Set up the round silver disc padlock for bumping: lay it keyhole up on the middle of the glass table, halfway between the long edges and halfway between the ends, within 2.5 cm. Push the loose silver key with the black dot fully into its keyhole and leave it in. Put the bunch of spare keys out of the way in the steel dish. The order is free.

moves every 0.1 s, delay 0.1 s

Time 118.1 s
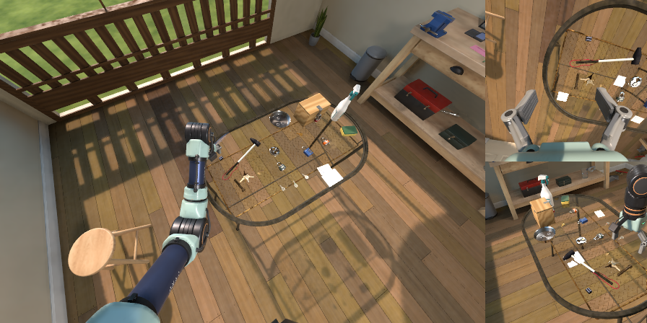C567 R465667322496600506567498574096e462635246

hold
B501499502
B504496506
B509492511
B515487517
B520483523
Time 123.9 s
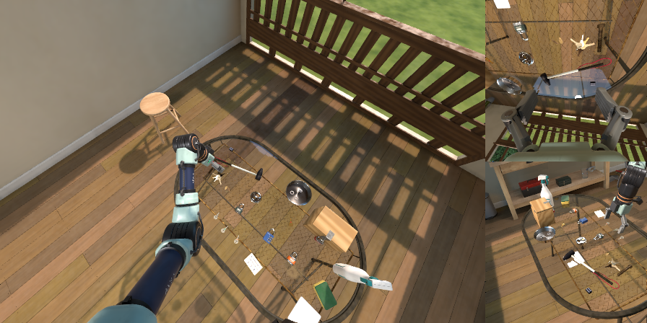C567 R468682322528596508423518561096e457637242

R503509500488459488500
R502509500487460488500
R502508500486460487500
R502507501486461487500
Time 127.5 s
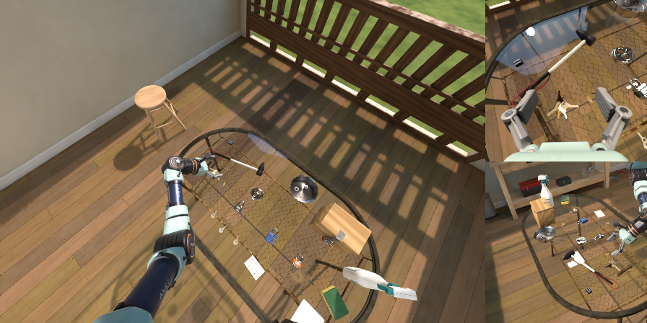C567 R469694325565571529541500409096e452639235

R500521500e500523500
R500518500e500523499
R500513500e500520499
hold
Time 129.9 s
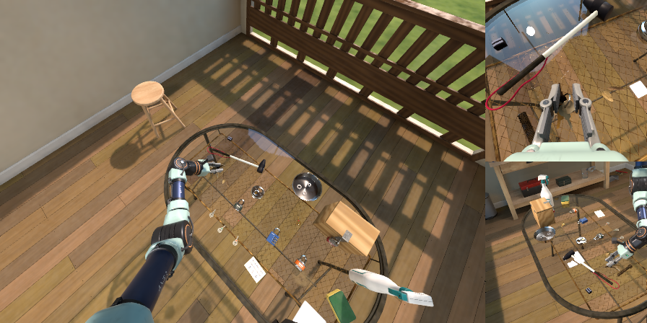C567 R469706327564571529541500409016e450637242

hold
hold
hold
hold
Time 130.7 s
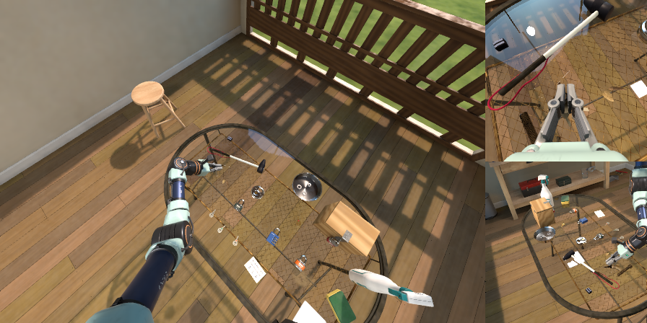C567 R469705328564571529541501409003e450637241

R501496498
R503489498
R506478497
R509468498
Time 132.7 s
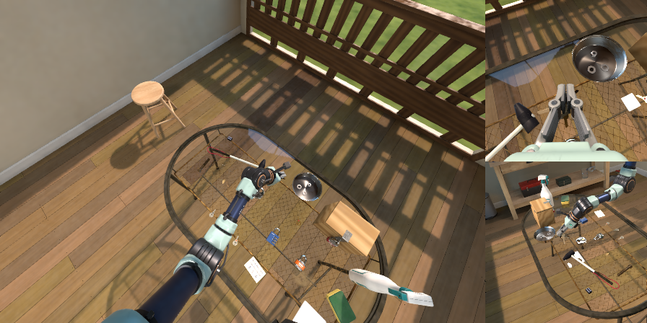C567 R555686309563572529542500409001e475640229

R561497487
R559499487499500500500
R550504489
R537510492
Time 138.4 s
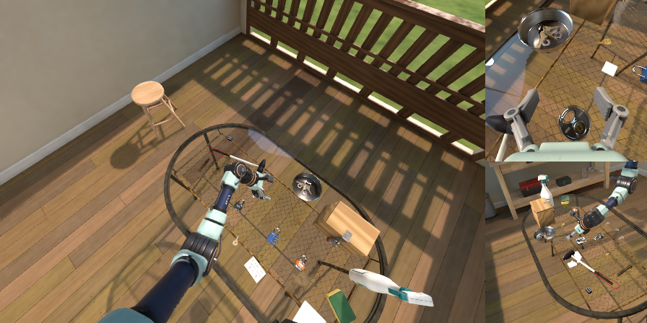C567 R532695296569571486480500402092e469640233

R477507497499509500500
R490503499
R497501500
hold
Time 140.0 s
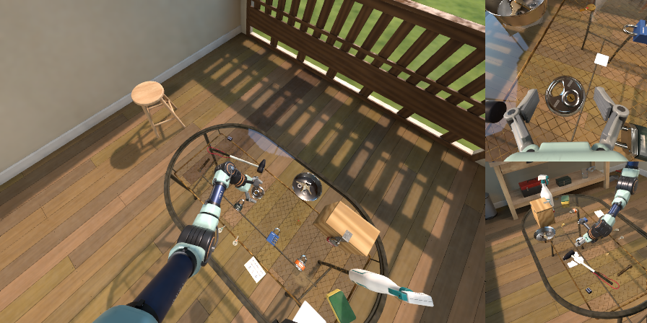C567 R521707295566572477467500406092e467638238

R500500500
hold
hold
hold
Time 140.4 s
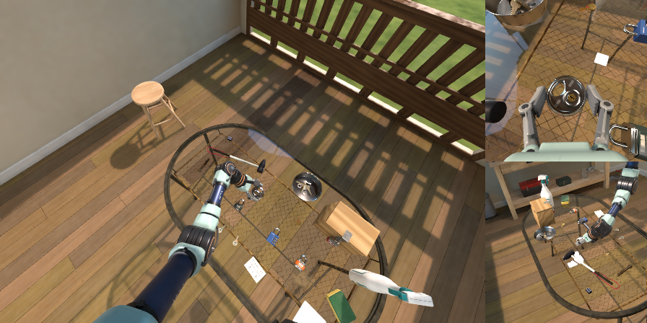C567 R521707295565572477467499406069e467638238

hold
hold
R500496498
R501491497
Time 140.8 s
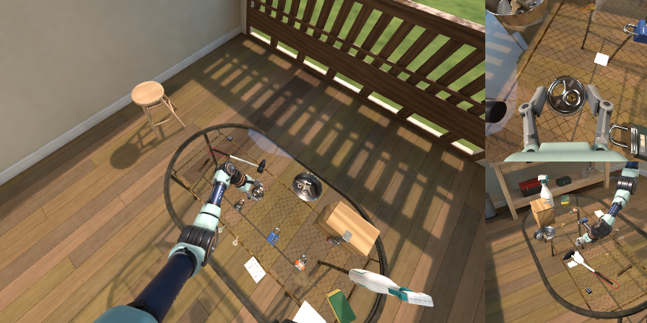C567 R521707294565572477467499406069e467638238

R503485495500498499500
R504481494500495499500
R505484489500490500500
R507490487500485500500
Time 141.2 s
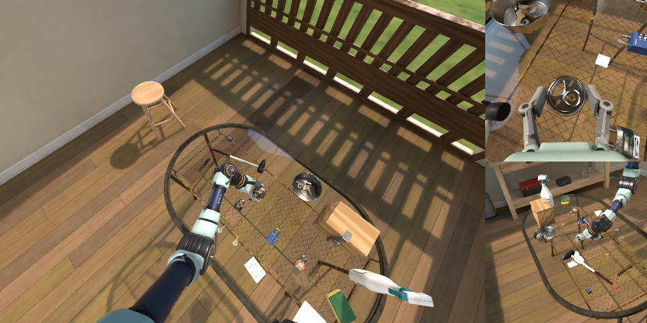C567 R522701292566573482474500403069e466641230

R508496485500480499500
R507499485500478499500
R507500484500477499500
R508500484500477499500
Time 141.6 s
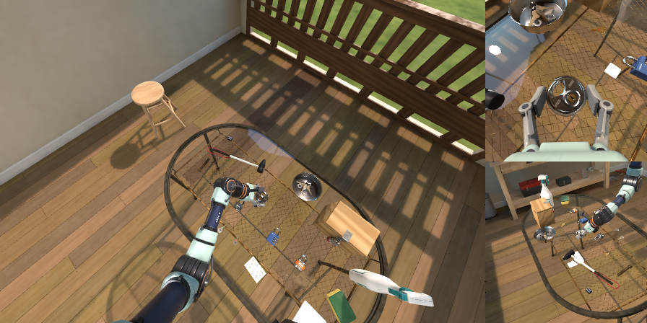C567 R526700285569573502503500400069e462644213

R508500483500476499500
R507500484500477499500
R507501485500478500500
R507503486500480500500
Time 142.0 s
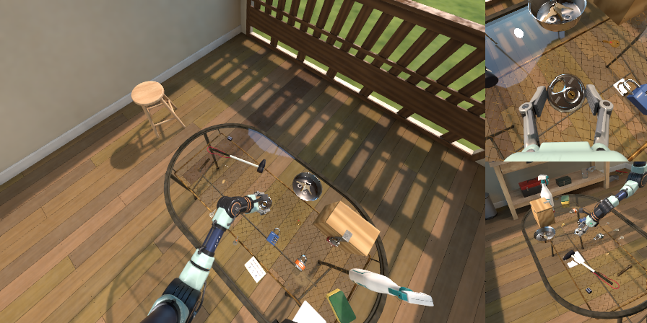C567 R529700279565572524535499406051e456644199

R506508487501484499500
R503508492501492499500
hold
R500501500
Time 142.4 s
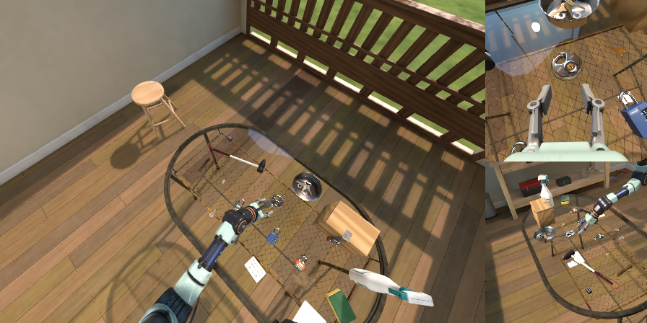C567 R530702275561572533549499413052e452644195

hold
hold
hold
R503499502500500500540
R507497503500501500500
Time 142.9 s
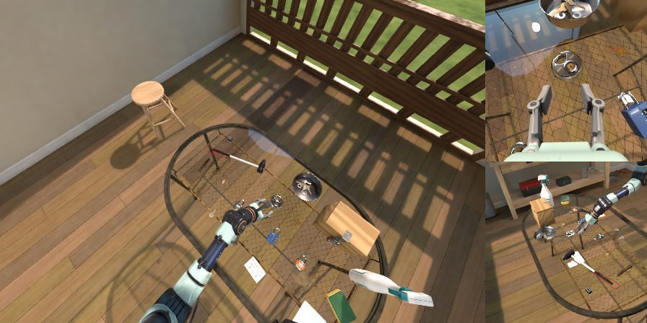C567 R530702275561572533548499413052e452644195

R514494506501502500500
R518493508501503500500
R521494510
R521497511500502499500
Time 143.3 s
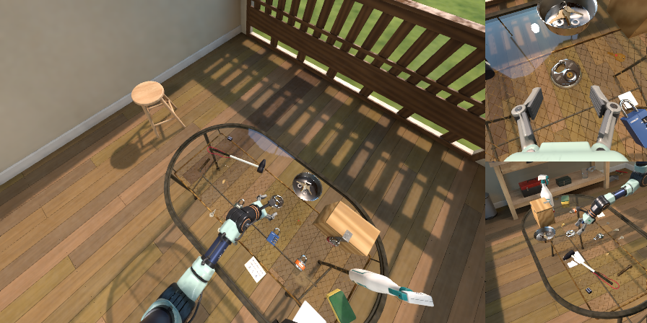C567 R535700277562571533546500411088e454644198

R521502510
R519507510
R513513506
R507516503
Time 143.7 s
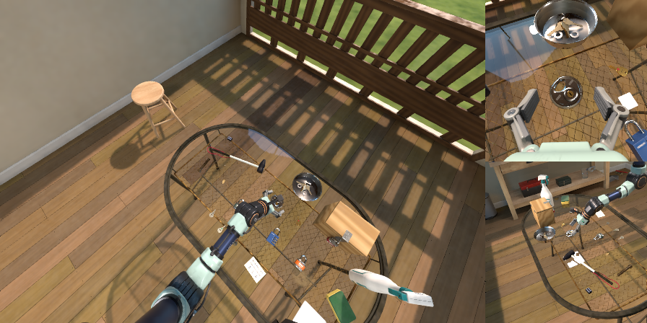C567 R544702282563571531545500411092e460645207

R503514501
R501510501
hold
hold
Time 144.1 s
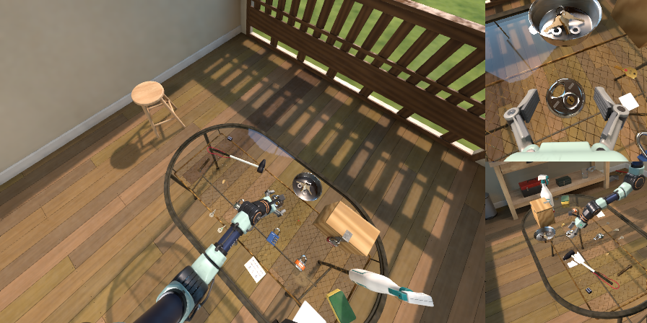C567 R546707283563571531545500411092e462645208

R500500500
R500501500500500500473
hold
hold
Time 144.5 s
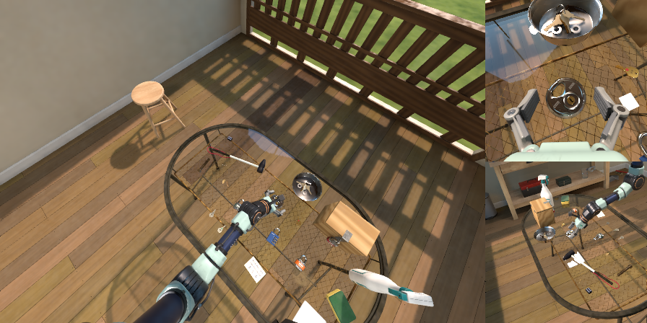C567 R546707283563571532545500411092e462645208

hold
hold
hold
hold
R500500500500500500494
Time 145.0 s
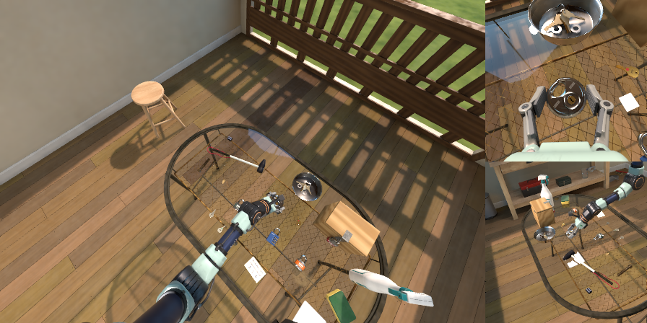C567 R546707283563571532545500411069e462645208

hold
hold
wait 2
R499497499
R496494498500499500500
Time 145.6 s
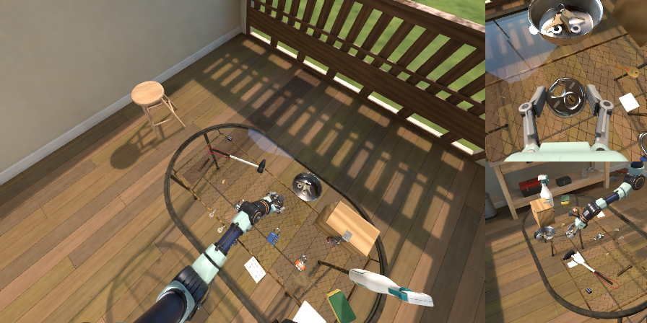C567 R546707283563571532545500411069e462645208

R490491494500498500500
R483491489500497500500
R475494484500497500500
R472499483500496500500
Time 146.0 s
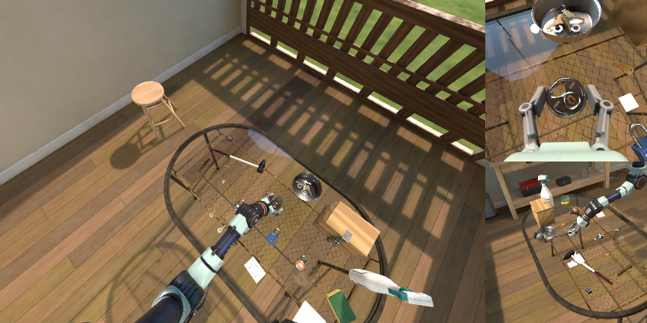C567 R542704280562571533547500412069e458645204

R478504487
R486508491500498500500
R494507496
R497505498501499500521
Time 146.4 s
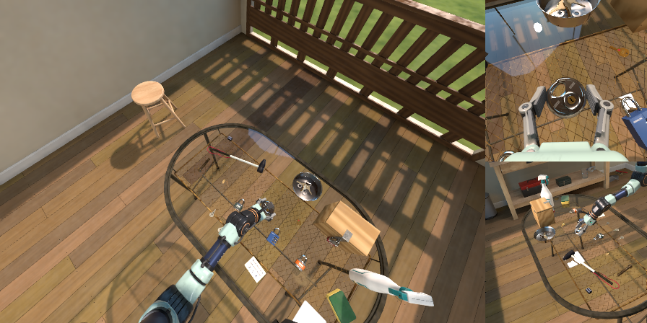C567 R532706274561571535551500414069e452644196

hold
R500501500500500500500
R500501500
hold
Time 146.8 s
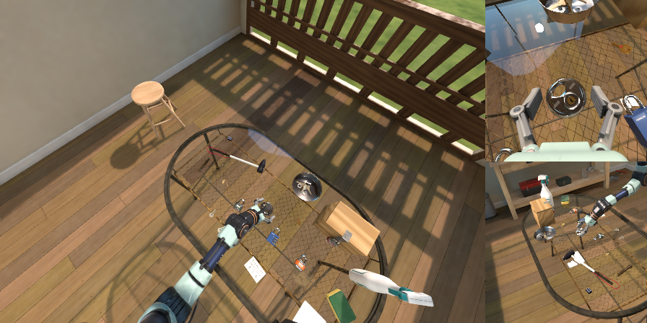C567 R532707274561571536551500414090e451644196

hold
hold
hold
R499494500
R498487500
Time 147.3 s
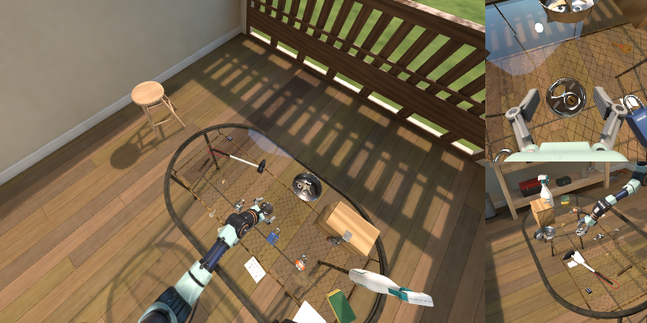C567 R532707274561571536551500414090e451644196

R494479499
R488474498500500500460
R475477497500499499460
R461483496501497499460
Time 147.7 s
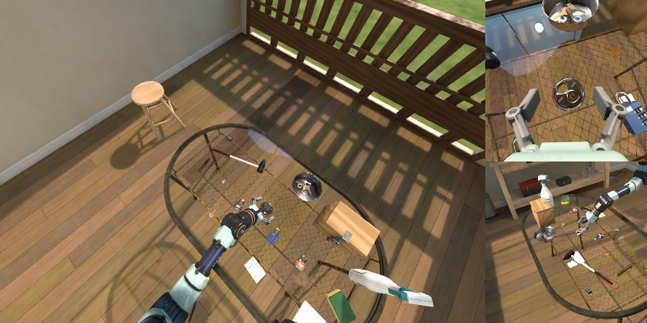C567 R528698274561571536551500414088e449643192

R450492494502494498460
R446497493503492497460
R443501494504490496471
R441502494504488496500
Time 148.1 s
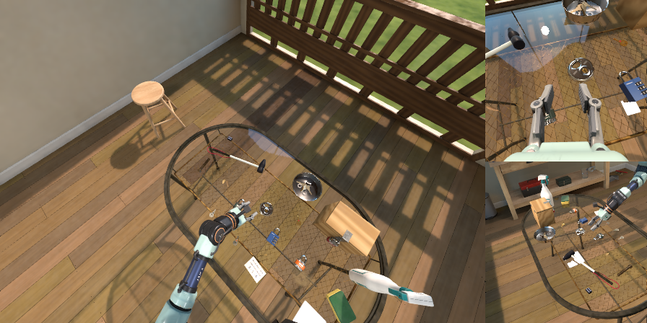C567 R505695271560567545559501420031e451638173

R440502494504487496500
R441502494504488496500
R442502495504488495500
R445503496504488496500
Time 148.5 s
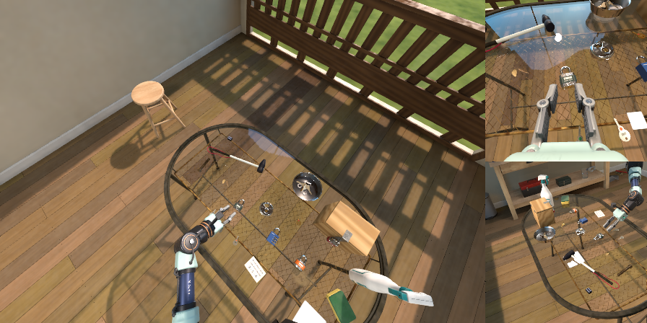C567 R480695268556560558572500431031e475634168

R454508496503490497500
R463514497502493498500
R476520498
R485522499
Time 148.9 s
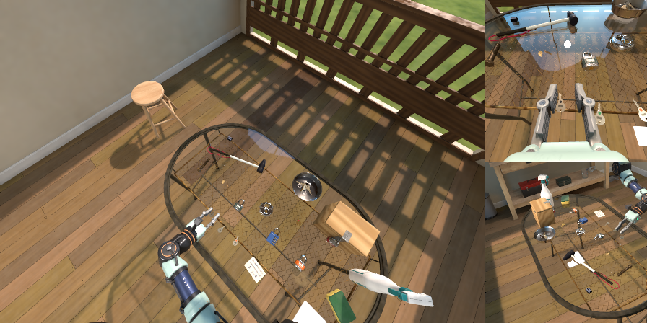C567 R465700266552555565579500438031e487637181

R492518499
R495512499500499501500
R497506499
hold
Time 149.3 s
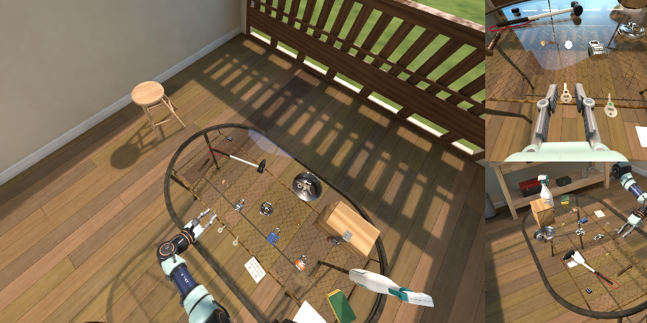C567 R463705266551556566579500439031e485638184

hold
hold
hold
R500501500
R500503500
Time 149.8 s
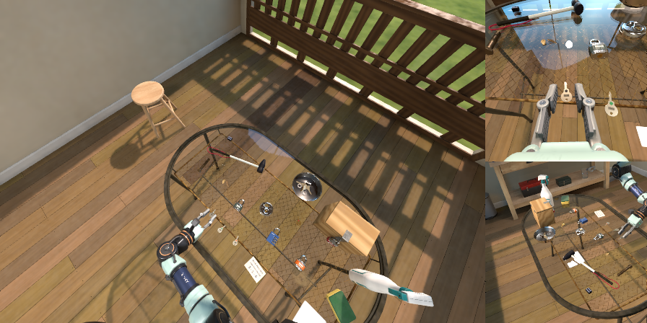C567 R463706266551556566579500439031e486638184

R500503500
R500503500
hold
R500502500
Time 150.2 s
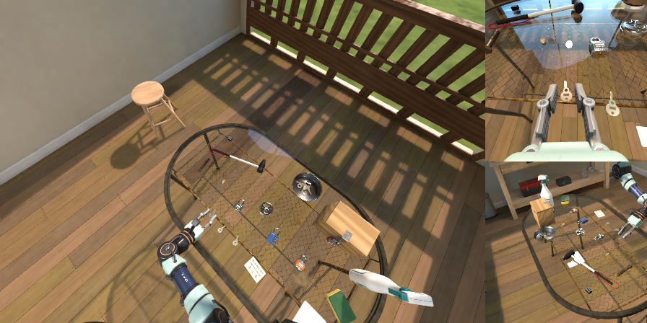C567 R463707266551556566579500439031e485638185

R500502500
R500503500
R500503500
R500500500
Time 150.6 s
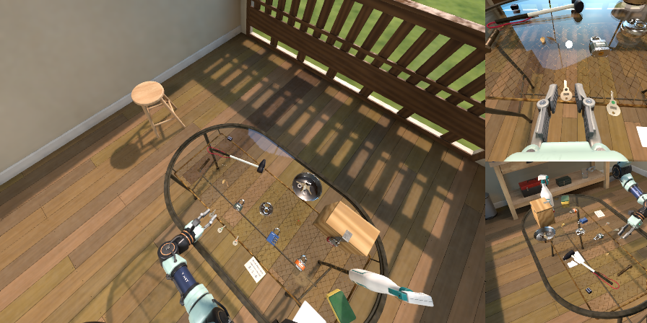C567 R463707266551556566579500439031e485638185

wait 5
R500500500500500500489
hold
hold
R500501500
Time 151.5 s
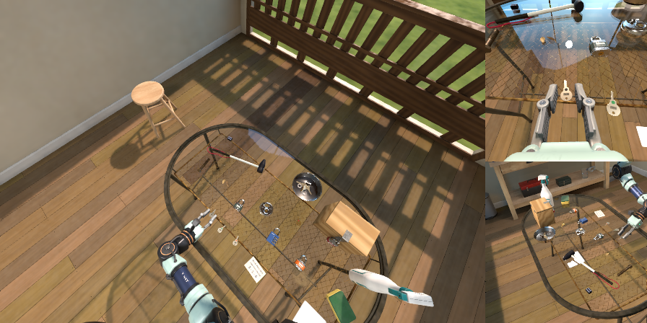C567 R463707266551556565579500439031e485638185

hold
hold
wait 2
R500498500
R500494500
